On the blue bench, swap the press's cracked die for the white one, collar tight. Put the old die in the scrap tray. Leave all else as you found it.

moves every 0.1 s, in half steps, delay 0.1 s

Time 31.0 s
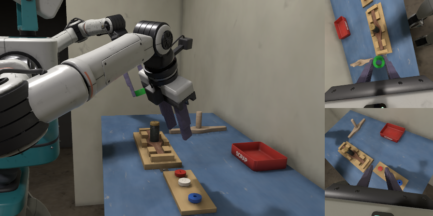C513 R516562433524583550563526427045e455530344 L485557532537592488407536491041e412502597

R502516538515508514500e530562521
R498514548512504513500e542560531
R494510561511500512500e548556539
R491506570508498511500e554546547
R488500575505496511500e560530553
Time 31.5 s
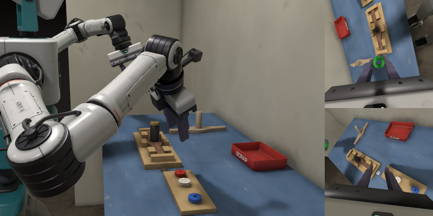C513 R515566447516579559555543428045e465547352 L485557532537592488407536491041e412502597

R486496579501492509500e564520558
R482494582498490504500e564512565
R477490581496488501500e562496566
R474488578492488499500e561486567
R475486572489490495500e557480572
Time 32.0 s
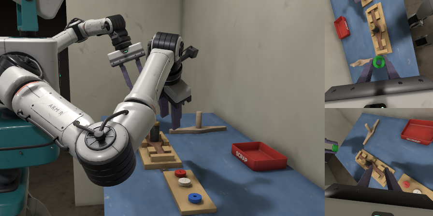C513 R510564469506581559559544433045e482551369 L485558532537592488407536491041e412502597

R473486566487490492500e551466571
R473488559485492489500e545458566
R477488551483492487500e538454564
R480488544483494487500e532452561
R484490536485496486500e524454557
